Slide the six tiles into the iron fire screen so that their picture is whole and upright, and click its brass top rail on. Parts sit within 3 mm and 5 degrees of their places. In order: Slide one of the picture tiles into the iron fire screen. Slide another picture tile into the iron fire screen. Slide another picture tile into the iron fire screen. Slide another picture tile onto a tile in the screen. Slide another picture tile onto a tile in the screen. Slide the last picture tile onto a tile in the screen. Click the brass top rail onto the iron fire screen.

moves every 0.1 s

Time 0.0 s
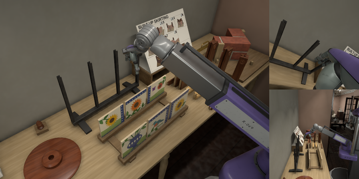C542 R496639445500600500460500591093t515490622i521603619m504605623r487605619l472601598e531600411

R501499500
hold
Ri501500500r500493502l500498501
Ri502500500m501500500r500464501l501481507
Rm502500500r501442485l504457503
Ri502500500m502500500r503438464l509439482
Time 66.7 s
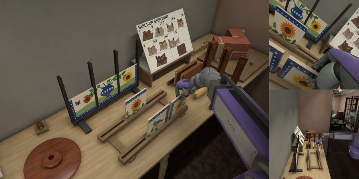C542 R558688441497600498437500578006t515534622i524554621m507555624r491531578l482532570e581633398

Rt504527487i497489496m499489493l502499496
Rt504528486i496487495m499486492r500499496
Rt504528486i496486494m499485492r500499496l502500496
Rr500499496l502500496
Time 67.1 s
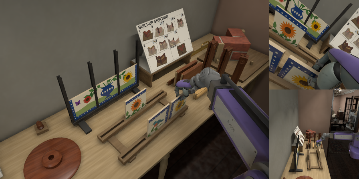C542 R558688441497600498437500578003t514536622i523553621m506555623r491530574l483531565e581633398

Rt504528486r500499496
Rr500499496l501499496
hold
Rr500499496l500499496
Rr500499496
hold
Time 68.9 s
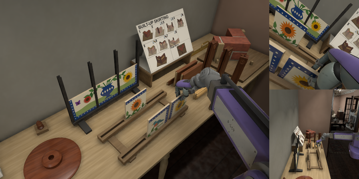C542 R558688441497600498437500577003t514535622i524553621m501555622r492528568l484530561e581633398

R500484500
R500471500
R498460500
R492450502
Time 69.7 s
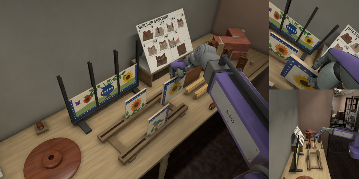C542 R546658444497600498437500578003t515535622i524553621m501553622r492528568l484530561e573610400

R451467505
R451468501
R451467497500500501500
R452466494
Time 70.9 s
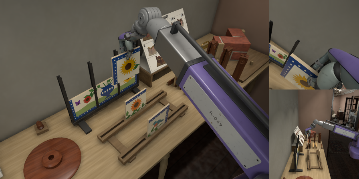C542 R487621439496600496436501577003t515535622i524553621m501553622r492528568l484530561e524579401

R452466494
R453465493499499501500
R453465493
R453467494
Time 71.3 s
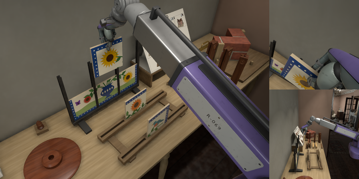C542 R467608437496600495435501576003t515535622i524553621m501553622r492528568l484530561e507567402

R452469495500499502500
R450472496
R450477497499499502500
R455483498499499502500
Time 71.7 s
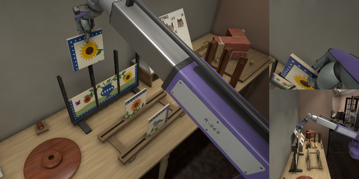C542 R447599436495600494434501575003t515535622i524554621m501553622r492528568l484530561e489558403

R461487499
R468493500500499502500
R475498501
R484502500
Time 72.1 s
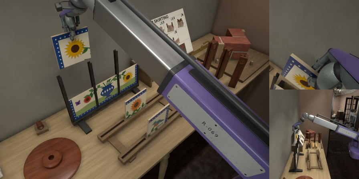C542 R434597436493600493433500574003t515535622i524554621m501553622r492528568l484530561e477555404

R493503500500500501500
R499503499
R501502499
R501501499
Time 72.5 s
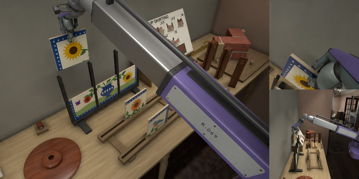C542 R432599436493599493433500574003t515535622i524554621m501553622r492528568l484530561e475557404

R502500500
R502499500
hold
hold
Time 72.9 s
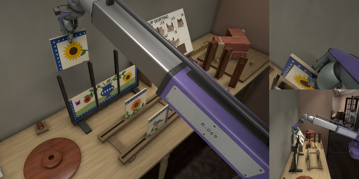C542 R432600436493599493433500574003t515535622i524554621m501553622r492528568l484530561e475558404

hold
hold
hold
R503497499
hold
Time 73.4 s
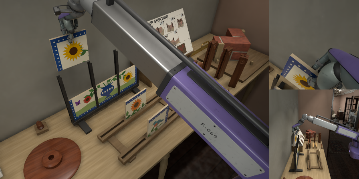C542 R432600436493599493433500574003t515535622i524554621m501553622r492528568l484530561e475558404

hold
R502497499
hold
hold
R501498500499499500500
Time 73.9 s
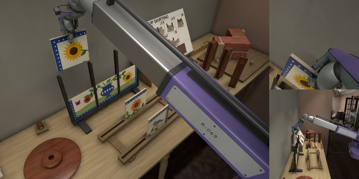C542 R432600436493599493433500574003t515535622i524554621m501553622r492528568l484530561e475558404

R501501500497497500500
R500503500495496499500
R500502500496496499500
R501501500497497500500
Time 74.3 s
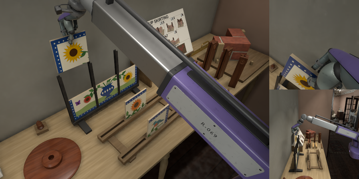C542 R432602436494599488430505571003t515535622i524554621m501553622r492528568l484530561e474559407

R502501500
R502502500499499500500
R501503499
R502504499
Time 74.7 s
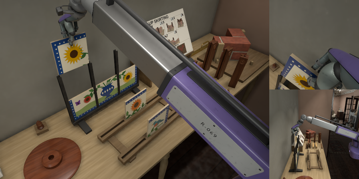C542 R432604436494599486429506570003t515535622i524554621m501553622r492528568l484530561e474560409

R503503500
R503503501
R502502500501500499500
R501503499
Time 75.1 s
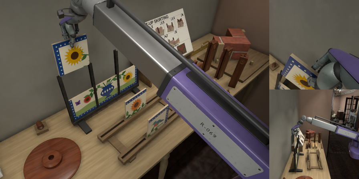C542 R432606436495599487429506570003t515535622i524553621m501553622r492528568l484530561e475562409

R500503498502500499500
R500503497502500499500
R499502497501500498500
R499502497501500498500
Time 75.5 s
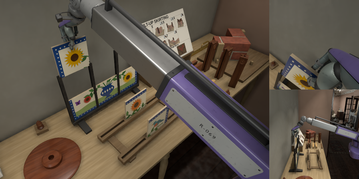C542 R431608436497599489429506570003t515535622i524554621m501553622r492528568l484530561e473564407

R499503498
R500502497501500499500
R501500498
hold
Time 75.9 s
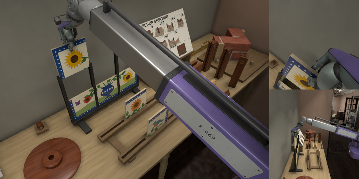C542 R431609435499599490429506570003t515535622i524553621m501553622r492528568l484530561e472565406

hold
R502504500
R501511500
R501522499
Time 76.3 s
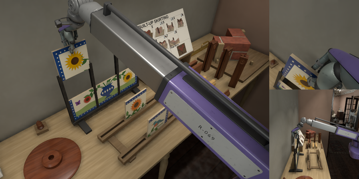C542 R431613435499599490429506570003t515535622i524554621m501553622r492528568l484530561e472567406

R501531499
R502540499
R502544500
R502542499
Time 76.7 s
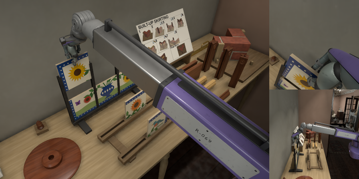C542 R431630435499599490429506570003t515535622i524554621m501553622r492528568l484530561e472581406

R502536499
R502529499
R502522499
R502514499
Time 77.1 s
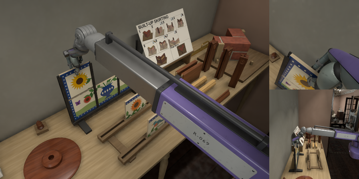C542 R431642435499599490429506570003t515535622i524554621m501553622r492528568l484530561e472592406

R502509499
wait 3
R502499499t503522490i497489496m503490495r500500498l500500502
R502498499t501508498i499496499m501497499r500500499l500500501
Rt500499500i500501500m500501500r499500500l501500500
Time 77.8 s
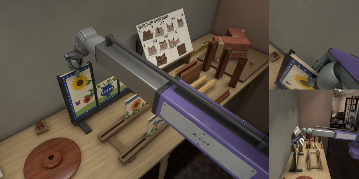C542 R431644435498599490429506570005t515535622i524554621m502554622r492528568l483529561e472595406

Rr499500500l501500500
R501498499t500500499i500501500r500500499
R501497499t500499499m499500499r500500499
R501491500t500498500i500504501m500504500r500501502l500501502
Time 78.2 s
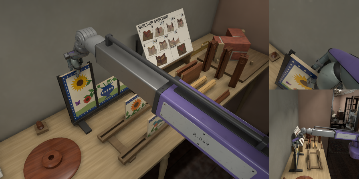C542 R431643435499599490429506570008t515533622i524556621m501556622r492528569l483529561e472594406

R502484500t500495500i500509502m501509500r500501503
R502473500t500493500i499513501m503512500l500502505
R505465499t500491500i499512501m504512501r500501503l500501505
R518463499502501500500i500508500m503509501r499501503l500501503
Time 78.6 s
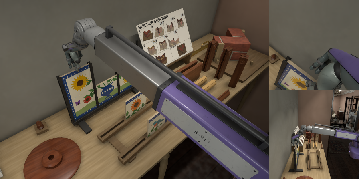C542 R432632435498599490429506570029t515525622i524569624m504569623r492530573l482531565e473587406

R535468499503502500500i500504499m503505500r499501503l500501502
R549482499504502499500t500499500i500502499r499501503l500501502
R555497500504502498500r500501503l500501502
R553512501503502498500r500501503l500501502
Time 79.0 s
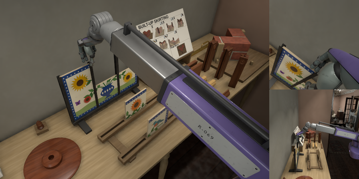C542 R450627435500600496431503572034t515523622i524572623m506572623r491531577l482532567e487581402

R551523502503502498500l500501504
R547531503503502498500
R544536504502502498500
R543538505502502498500
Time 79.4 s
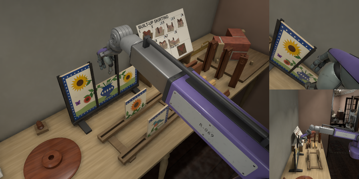C542 R469641437501600499433502574034t515523622i524572623m506572623r491532579l482532570e503591399

R542539504502502498500
R541539504503502498500
R541539503503502498500
R541537503503502498500
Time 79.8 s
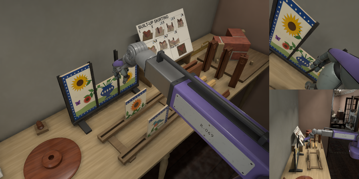C542 R484656439504600502435501576034t515523622i524572623m506572623r491532579l482532570e516605398

R540535503502502498500
R535532503502501498500
R530529503502501498500
R523524502
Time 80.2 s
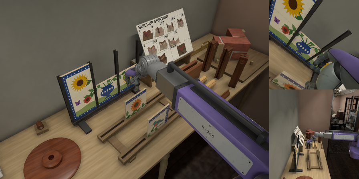C542 R498669440506600505436500577034t515523622i524572623m506572623r491532579l482532570e527616397

R516520501
R509515500
R505510500
hold
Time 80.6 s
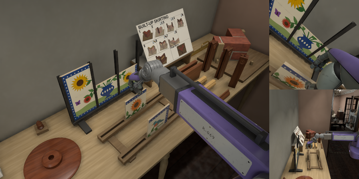C542 R501675440506600505436500577034t515523622i524572623m506572623r491532579l482532570e530622397

hold
R501499500
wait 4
R500500500
hold
hold
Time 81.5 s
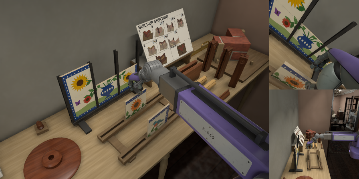C542 R501675441507600505436500577034t515523622i524572623m506572623r491532579l482532570e530622397

hold
R501504500t500502500m500499500
R501510500t500505500i500496500m500496500
R501517500t500505500
R501520500t500505500m500496500
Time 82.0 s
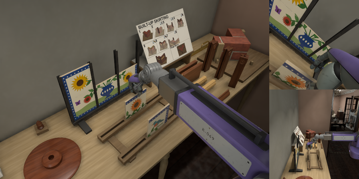C542 R501679441506600505436500577028t515527622i524570623m506569623r491532579l482532570e530626397

R501521499t500504500i500496500m500496500
R501518500501501500500t500504500i500496500m500496500
R501513499t500504500i500496500m500496500
R501508500t500504500i500496500m500496500
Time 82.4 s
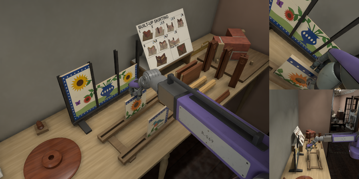C542 R501687441507600506437500578018t515531622i524565623m506564623r491532579l482532570e530632397

Rt500504500i500496500m500496500
Rt500504500i500496499m500496500
Rt500504500i500496499m500496500
Rt500504500m500496500
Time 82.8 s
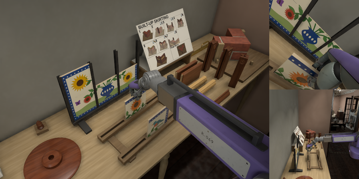C542 R501688441507600506437500578009t515536622i524560622m506560623r491532579l482532570e530633397

Rt500502500m500496500
Rt500499500m500501500
hold
Ri500501500
hold
Rt500508498i500502501m500496499r500500499
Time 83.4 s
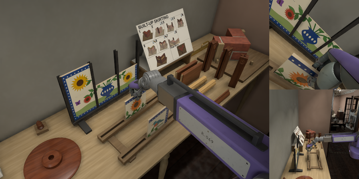C542 R501688441507600506437500578010t515535622i524560622m506560623r491532579l482532570e530633397

Rt502518493i499497499m499491496r500499496l501499497
Rt500501500i500502501m500499500r500500499l500500501
Ri500499500l500500501
Rt501506498i500501500m500496498l500501501
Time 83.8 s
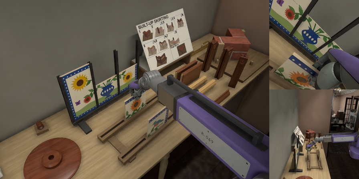C542 R501688441507600506437500578008t515537622i524561622m506560623r491531578l482532570e530633397

Rt502519492i499494498m499491496r500499496l501500497
Rt504528486i498490497m499486494l502499496
Ri498490497m499485493r500499496
Rr500499496l502500496
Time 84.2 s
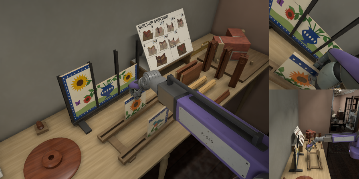C542 R501688441507600506437500578004t515541621i523559622m506560623r491531575l483531566e530633397

Ri499490497m499484492r500499496l501500496
Rr500499496
Rr500499496l501499496
Rr500499496l501500496
Rl501499502
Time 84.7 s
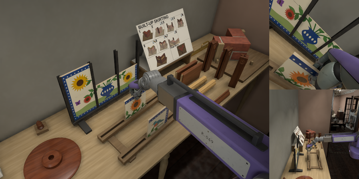C542 R501688441507600506437500578004t515540621i523558622m505560623r492529569l484531560e530633397

Rl501499503
Rr500500498
Rl501500503
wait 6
R501492499
R501484499
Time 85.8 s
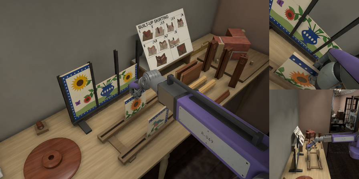C542 R501687441507600506437500578004t515540621i523558622m505560623r492529570l484530562e530632397

R500470500500500500500
R500458500
R498448501
R495443502500499500500
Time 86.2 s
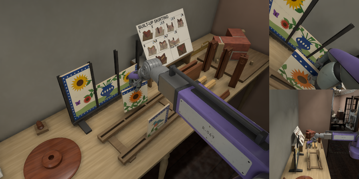C542 R500670441507600506437500578003t517540621i523560622m505558622r492529570l484530562e529621397

R488442506499499501500
R483443509499498501500
R479444512499498501500
R478445512500498501500
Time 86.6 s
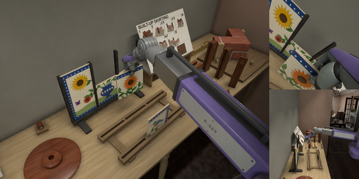C542 R493648445506600505435500576003t517540621i523560622m505558622r492529570l484530562e524602401

R477445511500498502500
R478445511499498502500
R478445512499498502500
R477445513499497501500
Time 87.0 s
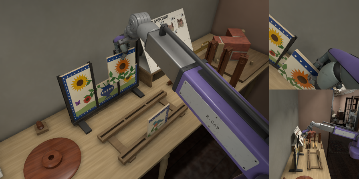C542 R483627450504600504433500574003t517540621i523560622m505558622r492529570l484530562e517584408

R477445512
R478445511500498501500
R479446511500498501500
R479449512499498502500
